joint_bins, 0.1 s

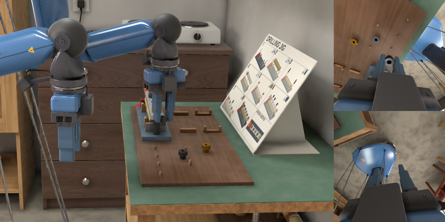R joints 5 -30 137 0 -107 -4, 244 -229 889, 0 0 -100, 0 -100 0, 46. L joints -22 2 106 0 -108 -46, 421 80 865, 0 -1 -100, -92 -38 0, 23. Torso joints 721. Base. Camera 444 -1202 1295, -1 95 -31, 100 2 4

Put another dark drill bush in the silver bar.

128 128 128 128 128 128 124 140 124 136 128 124 109 0 128 128 128 128
